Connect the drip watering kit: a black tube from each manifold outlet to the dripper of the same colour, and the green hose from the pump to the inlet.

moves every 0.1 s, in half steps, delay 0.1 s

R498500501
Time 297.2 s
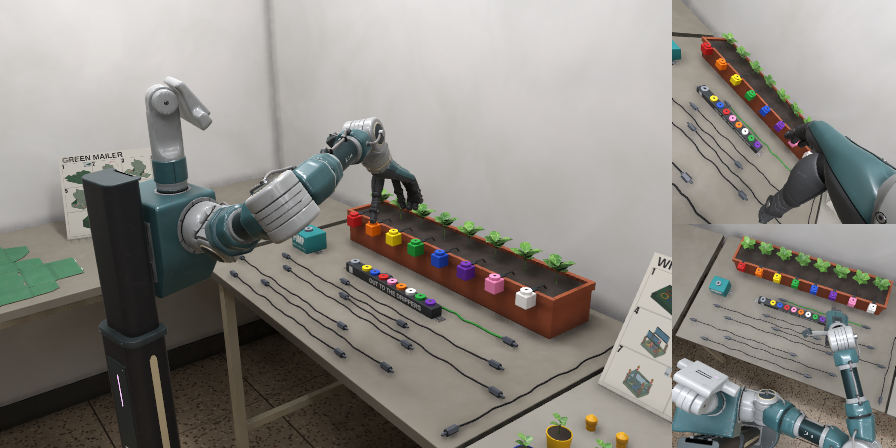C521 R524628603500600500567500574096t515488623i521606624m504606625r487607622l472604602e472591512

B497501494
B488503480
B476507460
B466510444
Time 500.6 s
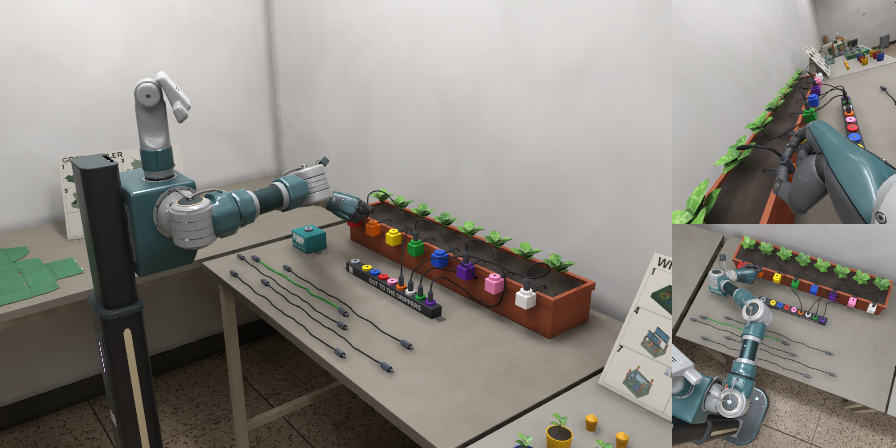C521 R519673730573551544555492417002t518534606i519557607m506545562r490544556l478542551e476627654

hold
R502500499503500498500
R506502498507500495500e505516497
R509504496510500493500
R511506495511498492500
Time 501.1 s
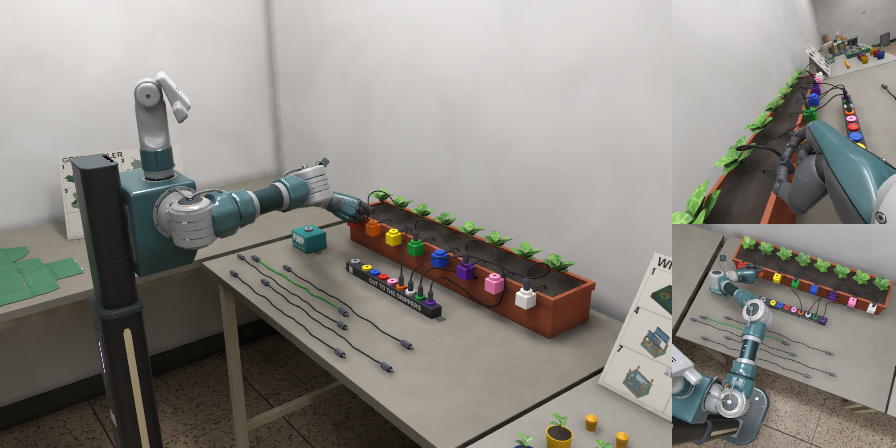C521 R519673730574549545555493417002t518534606i519557607m506545562r490544556l478542551e476628653

R512502496510498490500
R508504497510500493500e508532487
R506506498e506540491
R508512497502500499500t502513493i502488493m500500501r500499500e504536492
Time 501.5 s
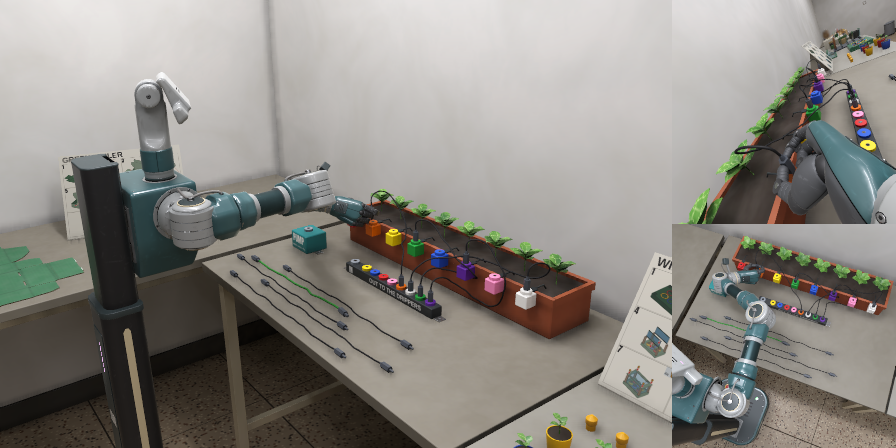C521 R522674730576542549556496417002t518534606i519557607m506545562r490544556l478542551e478631652

R503510500t502512494e499520498
R496510501t502511495i500489494e497520502
R492508503e495520503
R494508502i496490494e495520503
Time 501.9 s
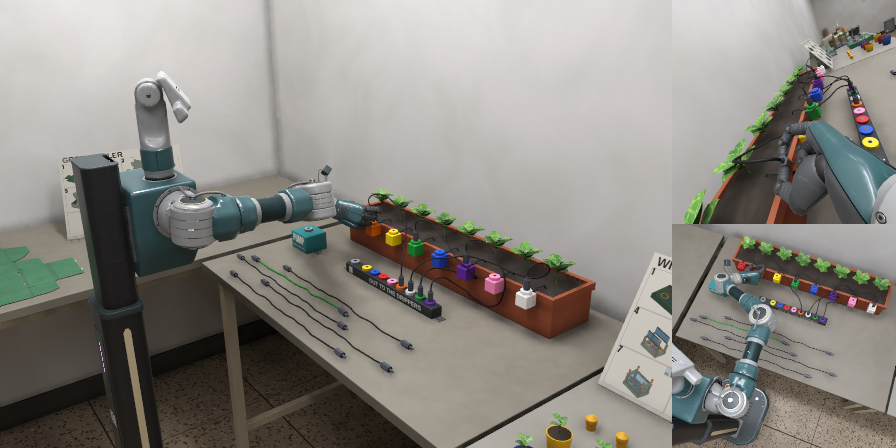C521 R523676730577541549556496417001t516535606i525556607m506545563r490543556l478542551e479636650

R494514502t504514492i502487492e495518506
Rt503517491i503485491
Rt503519489i504483489
R496506501t503521487i504481487
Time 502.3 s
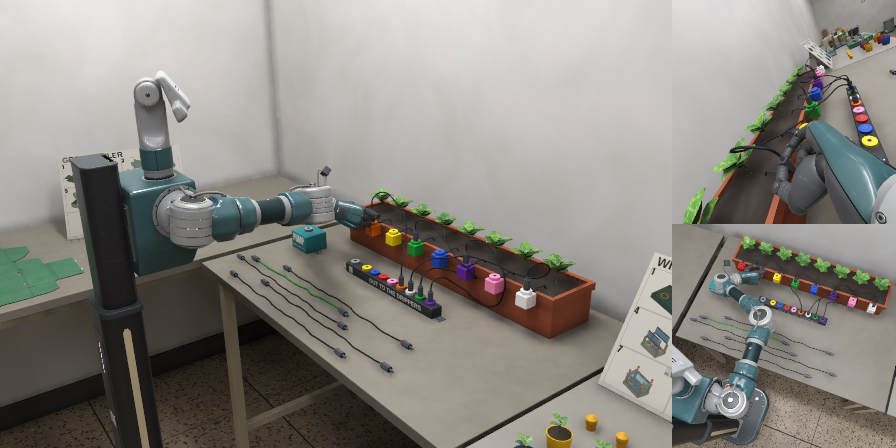C521 R523677730577541549555496417001t518535606i519557607m506545563r490543556l478542551e478639650

Rt503523485i504479485
Rt503524484i505478484
hold
R494508502
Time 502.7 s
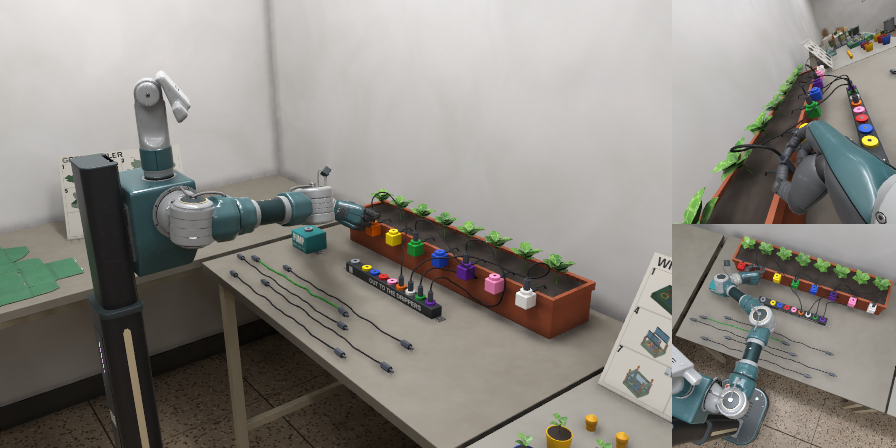C521 R523677730577541549555496417001t518536605i519557607m506545563r490543556l478542551e478639650

R491514504
R488522504
R487526506
R486530508
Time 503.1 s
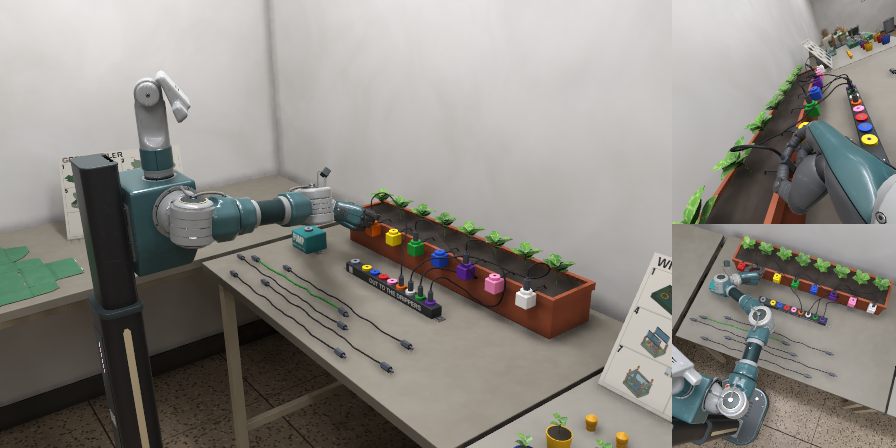C521 R522677730577540549555496417000t518536605i519558607m506545563r490543556l478542551e478639651

R486536508
R486538508
R486536508
hold
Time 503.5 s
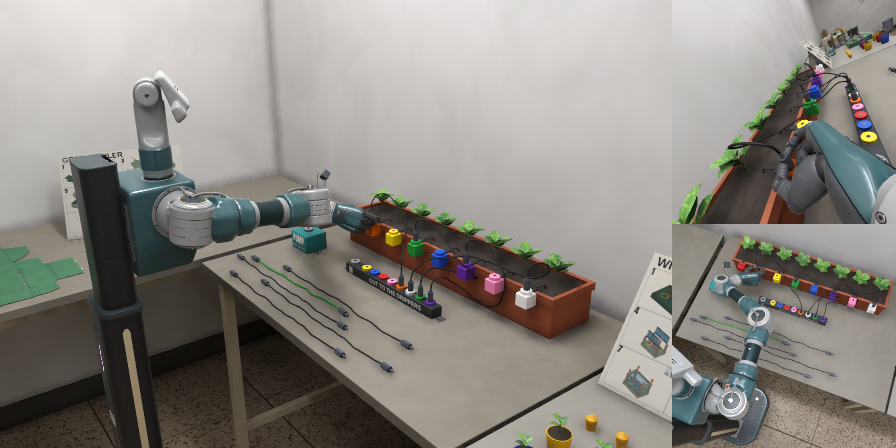C521 R523679730578540549555496416000t520537604i519558607m506545563r490543556l478542551e477641652

hold
R487518506
R491508504
R493500500
